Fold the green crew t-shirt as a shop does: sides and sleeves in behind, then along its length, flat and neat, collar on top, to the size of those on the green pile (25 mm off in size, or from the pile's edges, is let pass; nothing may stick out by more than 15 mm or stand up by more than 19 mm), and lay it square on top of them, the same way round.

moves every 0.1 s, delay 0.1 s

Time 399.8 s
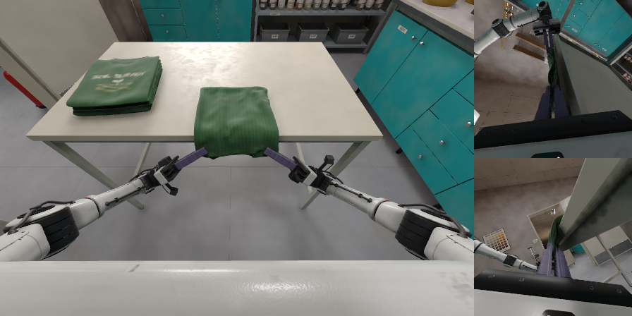C555 R523616338414459530502557582007e593591265 L473616338587459527502557582007e404590269 E500555

R500504494 L500504494
R500505494 L500505494
R500505494 L499505494
R500503495 L500504495
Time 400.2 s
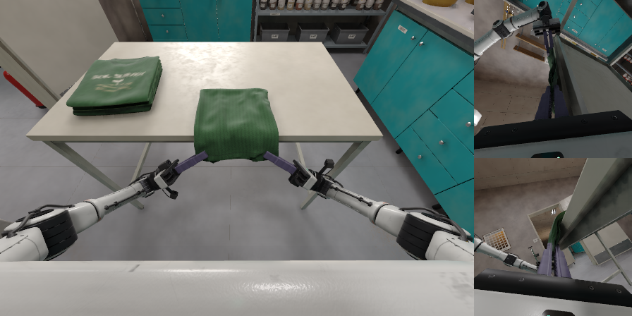C555 R523618335414459530502557582007e593592263 L473618336587459527502557582007e404591267 E500555

R500502497 L500502497
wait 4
L500500500500500500509
L500500499500500500522
L500501499501500500500
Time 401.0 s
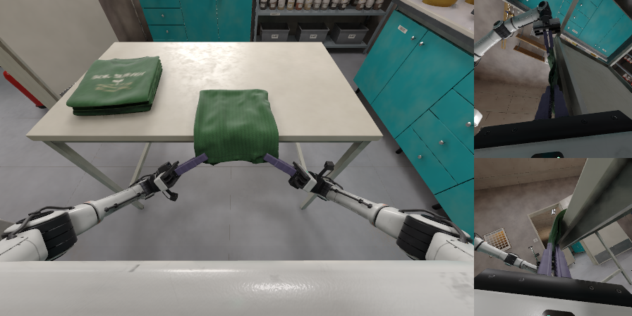C555 R523618335414459530502557582007e593592263 L473618335587459527502557582007e404591267 E500555

L500501500501500500534
L500500501502500500500
L500500501502500500511
L500500502502500500500
